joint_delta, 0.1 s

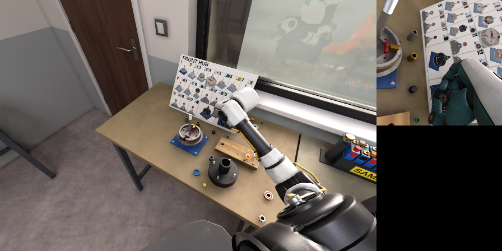R joints 9 40 109 28 -79 11, 477 -425 113, -1 -13 -99, 100 -4 -1, 10, tips 17 29 107, 18 65 108, 6 43 74, -10 40 66, -22 39 60. Torso joints 400. Base. Head -27 46. Camera 68 -41 653, 61 -31 -73, -45 -89 0

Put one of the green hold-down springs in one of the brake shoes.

R441566459605625385501t500499500i500500500m500500500r500500500l500501500 B500500500
